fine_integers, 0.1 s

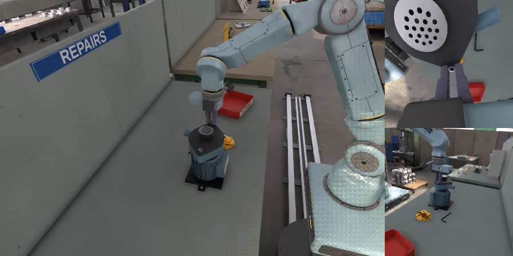R 535 -1 185, 0 1 -100, 98 -21 0, 11. Camera 388 629 648, 26 -75 -61, -96 -29 -6
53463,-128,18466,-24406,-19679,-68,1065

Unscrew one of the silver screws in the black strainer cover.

53464,-451,18566,-19253,-24761,-231,775
